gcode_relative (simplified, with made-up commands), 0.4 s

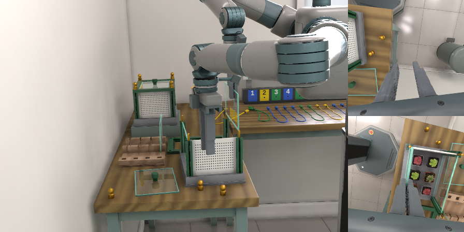R 352 93 285, 0 0 -100, 98 20 0, 3. L 422 388 194, 0 -1 -100, -38 93 -1, 33. Base. Camera 334 1522 586, 15 -96 -25, -99 -14 -5

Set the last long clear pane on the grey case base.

T1 G91 G1 X-0.4 Y0.5 Z-25.5 A0.0 B0.0 C0.0 S0.0
T2 G91 G1 X0.3 Y-0.1 Z-0.1
